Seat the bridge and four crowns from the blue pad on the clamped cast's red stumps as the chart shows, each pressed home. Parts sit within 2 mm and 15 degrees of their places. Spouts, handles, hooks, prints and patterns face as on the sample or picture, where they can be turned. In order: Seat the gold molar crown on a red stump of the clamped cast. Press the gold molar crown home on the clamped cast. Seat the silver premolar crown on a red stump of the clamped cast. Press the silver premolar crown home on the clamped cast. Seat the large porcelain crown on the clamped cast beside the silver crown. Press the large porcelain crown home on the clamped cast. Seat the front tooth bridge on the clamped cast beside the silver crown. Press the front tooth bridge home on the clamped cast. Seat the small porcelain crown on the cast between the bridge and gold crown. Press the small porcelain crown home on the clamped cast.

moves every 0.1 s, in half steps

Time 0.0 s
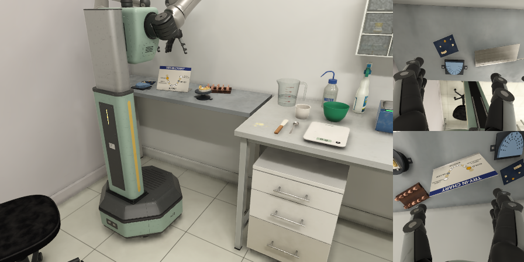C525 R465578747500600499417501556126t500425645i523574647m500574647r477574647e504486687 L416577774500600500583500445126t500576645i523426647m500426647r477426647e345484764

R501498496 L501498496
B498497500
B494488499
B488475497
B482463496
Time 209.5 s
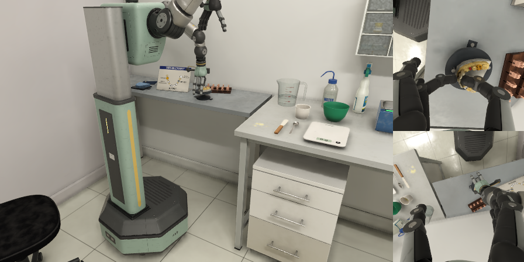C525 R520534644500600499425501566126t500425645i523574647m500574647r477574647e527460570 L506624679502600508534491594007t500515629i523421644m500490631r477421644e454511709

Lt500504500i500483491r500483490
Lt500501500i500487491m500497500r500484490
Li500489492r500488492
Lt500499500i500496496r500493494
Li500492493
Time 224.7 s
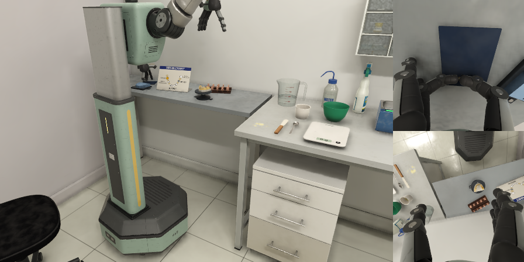C525 R520534644501600499425501566126t500425645i523574647m500574647r477574647e527460570 L400640790501600506484506402001t500511629i523415642m500492631r477420644e351527745

Lt500501500m500499500r500499500
Lr500499500
Lt500502500m500498500r500500501
Lt500502500m500498500r500501500
Lt500505500m500495500
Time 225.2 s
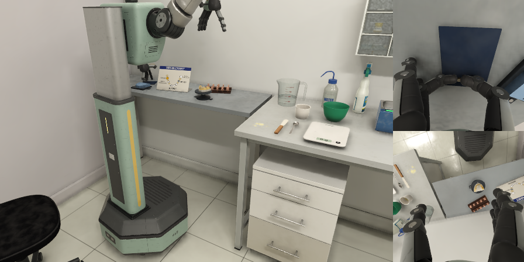C525 R520534644501600499425501566126t500425645i523574647m500574647r477574647e527460570 L400640790501600506484506402005t500513629i523415642m500490631r477419644e352527745

Lt500504500i500492495m500495500r500491494
Li500490493r500488493
Lr500482488
Li500496497
Li500489491r500491493
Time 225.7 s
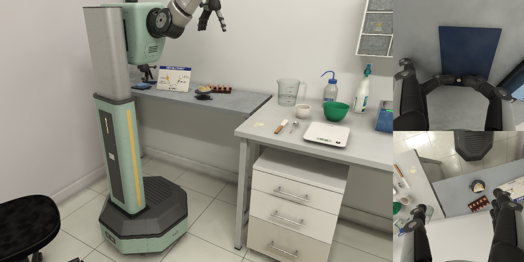C525 R520534644501600499425501566126t500425645i523574647m500574647r477574647e527460570 L400640790501600506484506402013t500516629i523408638m500486631r477402633e352527745

Lr500495496
Li500492493
Lr500499499
Li500496496
Li500496496
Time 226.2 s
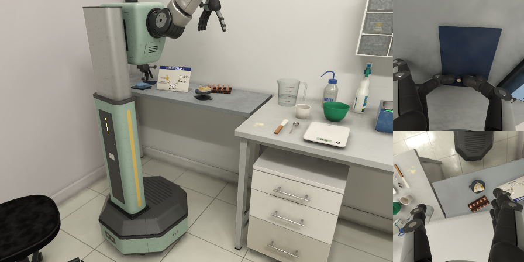C525 R520534644501600499425501566126t500425645i523574647m500574647r477574647e527460570 L400640790501600506484506401013t500517629i523401633m500486631r477400631e352527745

Li500496496r500498498
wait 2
L496500499
L492502499498502499500i500496496r500497497
L490502498
L492500499
hold
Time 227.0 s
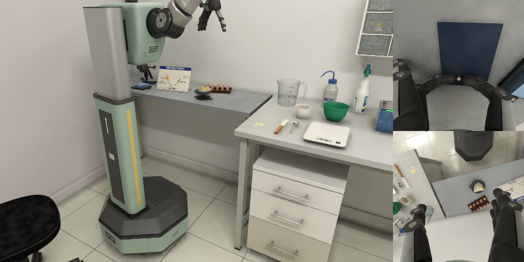C525 R520534644501600499425501566126t500425645i523574647m500574647r477574647e527460570 L399641790501600505483505402013t500516629i523402633m500486631r477400631e351528745

Li500496496
hold
Lt500499500
hold
Li500496496
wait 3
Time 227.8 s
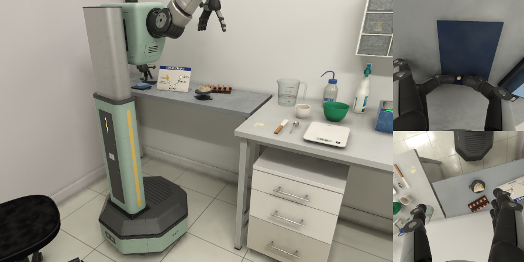C525 R520534644501600499425501566126t500425645i523574647m500574647r477574647e527460570 L398641790501600505483505402012t500516628i523403634m500486631r477400631e351528745

Li500496496
hold
Lt500500499
hold
Lt500501500
Li500496497
L499496497
hold
Li500496496
hold
Li500496497
Li500497498
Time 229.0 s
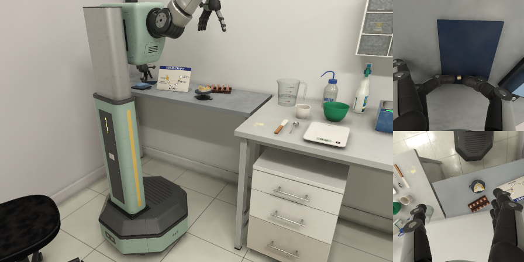C525 R520534644501600499425501566126t500425645i523574647m500574647r477574647e527460570 L398641790501600505483505402013t500516629i523400632m500486631r477400631e351528745

Li500496497
Li500499499
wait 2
Lt500498500m500503499r500498498
Lt500495500m500506499
hold
Lt500496500m500505500
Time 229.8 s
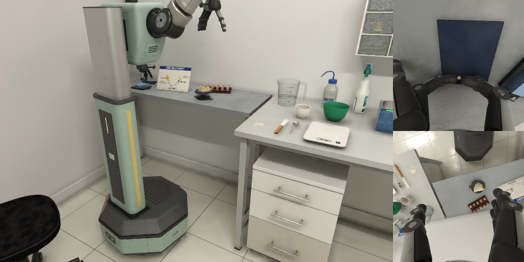C525 R520534644501600499425501566126t500425645i523574647m500574647r477574647e527460570 L398641790501600505483505402005t500513629i523398629m500490630r477401632e351528745

Lt500496500m500505500r500497497
Lt500501500m500501500
L501498498t500500499i500501501m500503498r500498498
Lt500499498i500504503m500504497r500500499
Lt500498498i500505505r500501501
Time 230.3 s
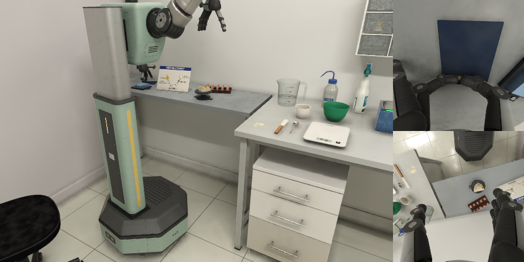C525 R520534644501600499425501566126t500425645i523574647m500574647r477574647e527460570 L398641790501600505483505402002t500512629i523399630m500492630r477402633e351528745

Lt500497498i500506505m500504498r500502501
L499496497t500496499i500506505m500505498r500501501
L499490497t500496498i500506505r500503502
L501484498t500495498i500506504m500507497r500506504
L501478498
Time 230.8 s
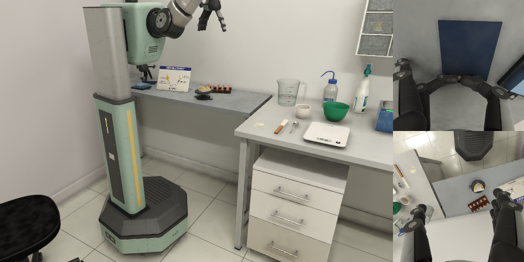C525 R520534644501600499425501566126t500425645i523574647m500574647r477574647e527460570 L398639790501600505483505402002t500512629i523408638m500492630r477407637e350527745

L501472498t500495497i500503502m500508495r500507504
L501474498i500506503r500507504
L501480496i500506504r500507504
L499488497r500507504
Li500505502r500506503
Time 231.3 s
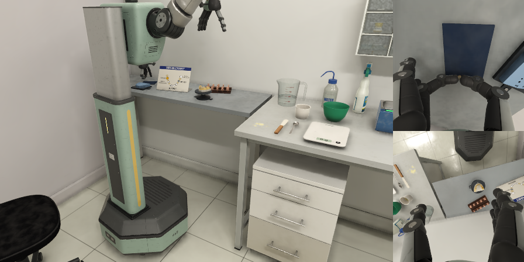C525 R520534644501600499425501566126t500425645i523574647m500574647r477574647e527460570 L398634790501600505483505402001t500512629i523415642m500493630r477417643e348525744

Li500502501
hold
Li500503501m500508496r500502501
Li500502501r500502501
L504494495
